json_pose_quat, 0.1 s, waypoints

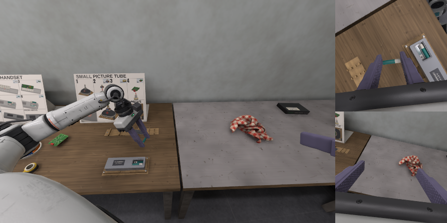R 426 -186 370, 70 46 -54, 56 -83 1, 128. L 421 303 75, 5 -36 -93, -99 -13 0, 43. Base. Head 27 39. Camera 146 39 548, 69 35 -63, 45 -89 0
{"right": {"position": [0.426, -0.186, 0.370], "rotation": [0.134, -0.839, -0.260, -0.459], "gripper": 0.128}, "left": {"position": [0.421, 0.303, 0.075], "rotation": [0.120, 0.738, -0.649, 0.139], "gripper": 0.043}, "base": [0.000, 0.000, 0.000], "head": [0.471, 0.681]}

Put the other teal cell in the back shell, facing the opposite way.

{"right": {"position": [0.426, -0.185, 0.370]}, "left": {"position": [0.382, 0.293, 0.075], "rotation": [0.152, 0.539, -0.823, 0.100], "gripper": 0.033}, "base": [0.000, 0.000, 0.001], "head": [0.473, 0.680]}
